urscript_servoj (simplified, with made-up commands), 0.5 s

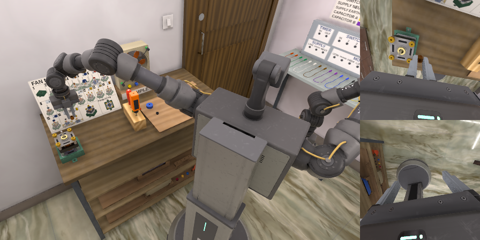R joints 127 15 -134 143 -43 -1 -156, 342 -180 914, 0 0 -100, 0 -100 0, 110. L joints 41 143 -114 74 -40 51 -74, -215 758 1028, 1 0 -100, 94 -34 0, 14. Torso joints 679. Base. Camera -587 -133 1762, 61 42 -67, 58 -81 2
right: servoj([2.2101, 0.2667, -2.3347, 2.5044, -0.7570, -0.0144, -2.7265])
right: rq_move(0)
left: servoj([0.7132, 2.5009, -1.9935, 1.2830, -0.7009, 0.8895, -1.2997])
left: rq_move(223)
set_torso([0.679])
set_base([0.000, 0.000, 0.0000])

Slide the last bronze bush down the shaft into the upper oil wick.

left: servoj([0.7911, 2.4606, -2.1934, 1.0732, -0.6449, 1.0100, -1.4176])
left: rq_move(239)
set_base([0.000, 0.000, -0.0003])
